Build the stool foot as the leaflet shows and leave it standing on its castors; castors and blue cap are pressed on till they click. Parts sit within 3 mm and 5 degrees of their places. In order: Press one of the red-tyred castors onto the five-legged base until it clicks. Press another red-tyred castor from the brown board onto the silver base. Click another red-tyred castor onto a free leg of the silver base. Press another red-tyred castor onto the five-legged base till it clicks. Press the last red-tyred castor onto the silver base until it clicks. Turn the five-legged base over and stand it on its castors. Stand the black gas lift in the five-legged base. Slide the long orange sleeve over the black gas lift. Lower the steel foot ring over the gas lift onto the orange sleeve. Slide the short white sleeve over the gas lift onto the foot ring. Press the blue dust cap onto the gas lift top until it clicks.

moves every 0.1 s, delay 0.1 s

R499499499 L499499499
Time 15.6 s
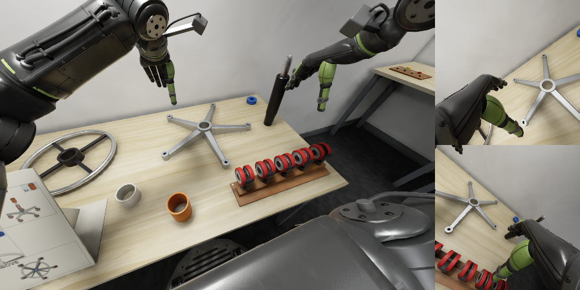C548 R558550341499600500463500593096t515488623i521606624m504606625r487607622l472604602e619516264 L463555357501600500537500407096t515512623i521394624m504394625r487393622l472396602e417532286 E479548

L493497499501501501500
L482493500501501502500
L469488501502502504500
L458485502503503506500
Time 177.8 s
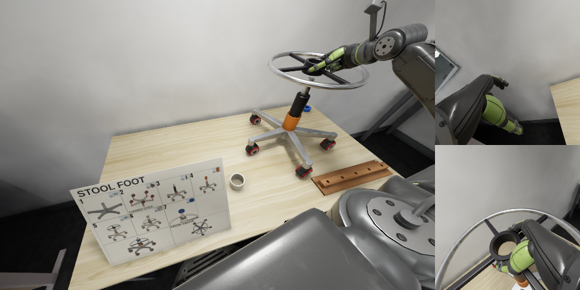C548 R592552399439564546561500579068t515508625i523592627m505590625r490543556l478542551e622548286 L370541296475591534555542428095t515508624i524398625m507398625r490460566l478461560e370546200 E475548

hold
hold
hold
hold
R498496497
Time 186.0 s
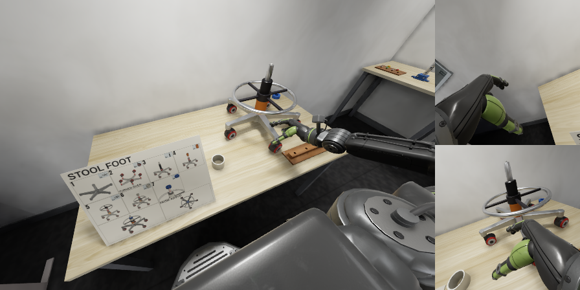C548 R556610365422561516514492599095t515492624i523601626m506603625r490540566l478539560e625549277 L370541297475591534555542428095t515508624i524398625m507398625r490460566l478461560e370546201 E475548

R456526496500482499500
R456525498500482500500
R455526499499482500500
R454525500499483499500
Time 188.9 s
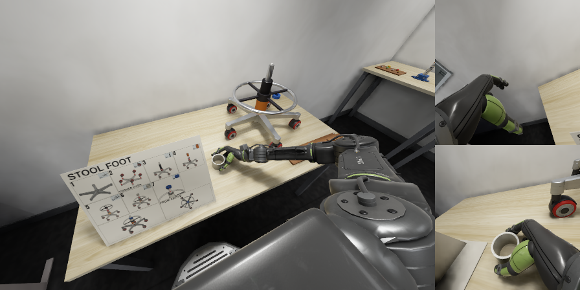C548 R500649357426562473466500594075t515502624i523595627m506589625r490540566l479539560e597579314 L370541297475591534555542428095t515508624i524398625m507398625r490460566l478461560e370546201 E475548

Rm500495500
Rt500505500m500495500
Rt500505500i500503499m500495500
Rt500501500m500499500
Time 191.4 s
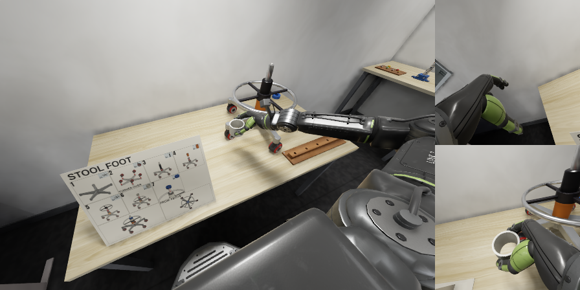C548 R523601374427568502502500600061t515512624i524590628m506586625r490542556l478542551e615553301 L370541297475591534555542428095t515508624i524398625m507398625r490460566l478461560e370546201 E475548

R521456524499510499500
R520456525499509499500
R520457526500509499500
R520457527500510499500 L500499499
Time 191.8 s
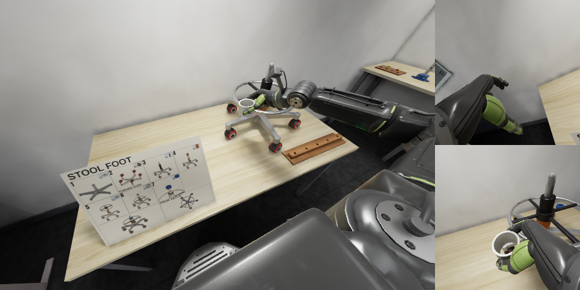C548 R532582386429569511516501599061t515512624i524590628m506586625r490542556l478542551e615551300 L370541297475591534555542428095t515508624i524398625m507398625r490460566l478461560e370546201 E475548

R520458528499510500500
R520459528499509500500
R520459530500510500500
R520460531500510500500
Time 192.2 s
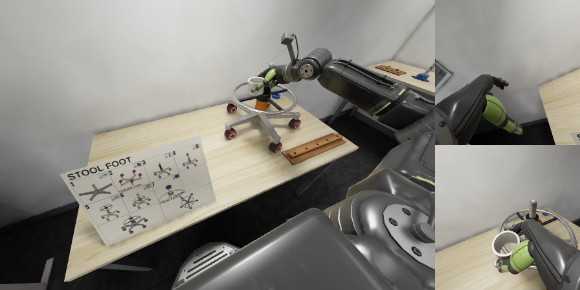C548 R541564399431570520530502595061t515512624i524590628m506586625r490542556l478542551e611549306 L370541296475591534555542428095t515508624i524398625m507398625r490460566l478461560e370546201 E475548

R520462532500510501500
R520463532500510501500
R520465534501511501500e480486520
R521468536501512501500e478484520
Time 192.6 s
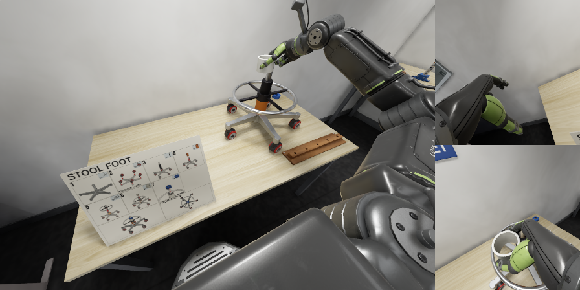C548 R549549414434569530544503590061t515512624i524590628m506586625r490542556l478542551e604545314 L370541296475591534555542428095t515508624i524398625m507398625r490460566l478461560e370546201 E475548

R522474538502513502500
R522484539504514503500
R519503534506513503500i500501500r500501500
R515519525506511503500
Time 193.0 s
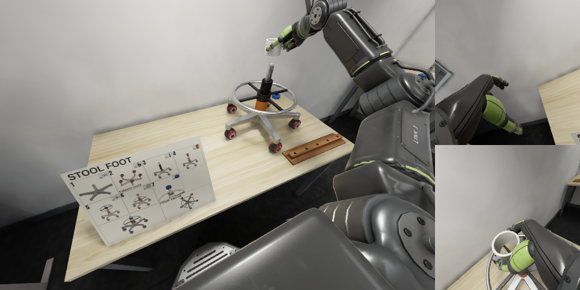C548 R559543431438564545560502580061t515512624i524590628m506586625r490543556l478542551e595542321 L370541296475591534555542428095t515508624i524398625m507398625r490460566l478461560e370546200 E475548

R509522513504507502500
R504515503
R500507499
hold
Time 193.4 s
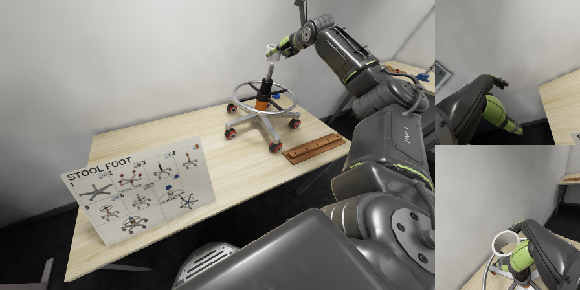C548 R561550435440562551564500576061t515512624i524591628m506586625r490543556l478542551e595545321 L370541296475591534555542428095t515508624i524398625m507398625r490460566l478461560e370546200 E475548

hold
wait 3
R500498498
R500497497
hold
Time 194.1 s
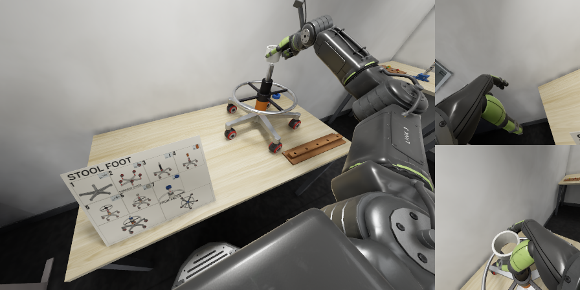C548 R561551435440562551564500576061t515512624i524591628m506586625r490543556l478542551e595545321 L370541296475591534555542428095t515508624i524398625m507398625r490460566l478461560e370546200 E475548

hold
hold
R501509498500500499500
R503519497
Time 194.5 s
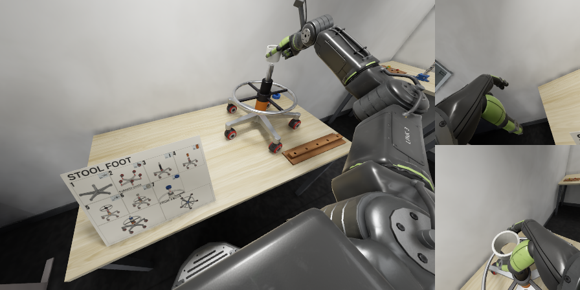C548 R561552434440562550564500577061t515512624i524591628m506586625r490543556l478542551e596545321 L370541296475591534555542428095t515508624i524398625m507398625r490460566l478461560e370546200 E475548

R503526497
R502529498
R501533499499500500500e504508496
R500533499e503506497
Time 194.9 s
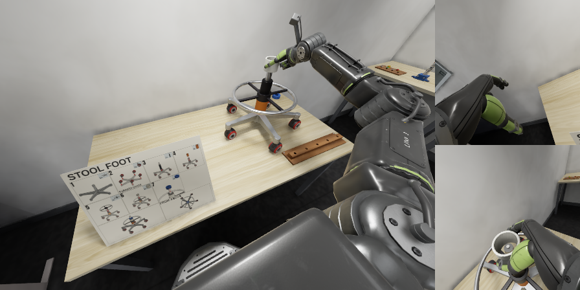C548 R562565434440563550565500576061t515512624i524591628m506586625r490543556l478542551e598549319 L370541296475591534555542428095t515508624i524398625m507398625r490460566l478461560e370546200 E475548

R499525498
R500518498
R500515499
R500520499
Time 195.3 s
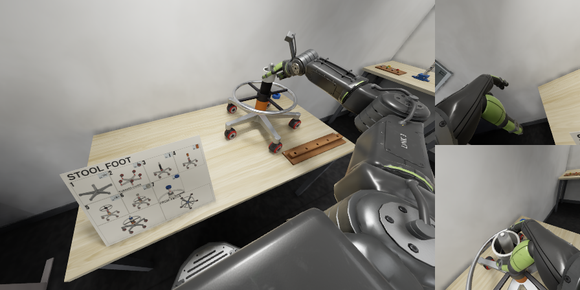C548 R562575434440563550565501576061t515513624i524591628m507586625r490543556l478542551e599552318 L370541296475591534555542428095t515508624i524398625m507398625r490460566l478461560e370546200 E475548

R500527499
R500532498
R500527498
R500517499
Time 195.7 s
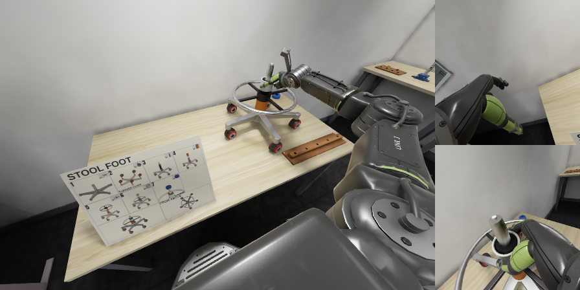C548 R562587434440563550565501576061t515513624i524591628m507586625r490543556l478542551e599555318 L370541296475591534555542428095t515508624i524398625m507398625r490460566l478461560e370546200 E475548

R500507499
R500501498500500499500
hold
hold
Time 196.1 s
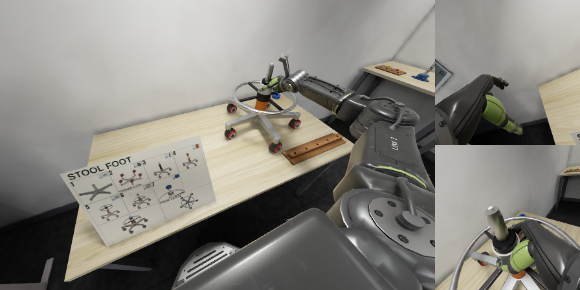C548 R562589434441563550564500576061t516513624i524592628m507586625r490543556l478542551e599556318 L370541296475591534555542428095t515508624i524398625m507398625r490460566l478461560e370546201 E475548

R500501499500500500500t500517498i499499500m499485498
Rt500506500i500499500m500495500
Rt500499500i500501500m500501500
Rt500497500i501504500m500503500
Rm500503500
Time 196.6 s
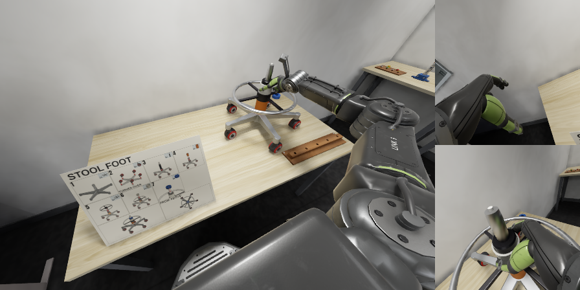C548 R562589434440563550564500576064t516511625i524592628m507588625r490543556l478542551e599556318 L370541296475591534555542428095t515508624i524398625m507398625r490460566l478461560e370546201 E475548

Ri500502500
R501497498t499490500i500503500m500507500r500499501l500499501
R504490495t499481499i500507498m500512500r500500503l501497503
R509481491t499483499i500509497r500499504l500499504
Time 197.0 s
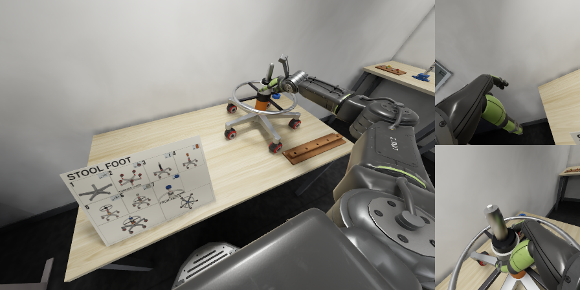C548 R562589433441563550564500576075t516505625i524596627m507594625r490543556l478541551e600556317 L370541296475591534555542428095t515508624i524398625m507398625r490460566l478461560e370546200 E475548

R514473487r500497504l500499503
R517468484t500498500r500498506l501500505
R518465483r500500504l501499504
R518467482r500500504l501500504
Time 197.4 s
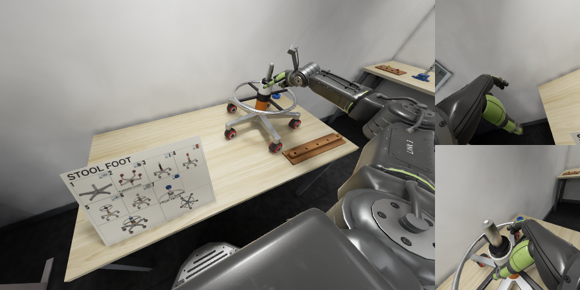C548 R569576427441563550565500576096t515491624i524605624m507602625r490540564l479539557e606552312 L370541296475591534555542428095t515508624i524398625m507398625r490460566l478461560e370546200 E475548

R521475476i500497501l500500502
R524485470
R526489467r500500501
R526490467
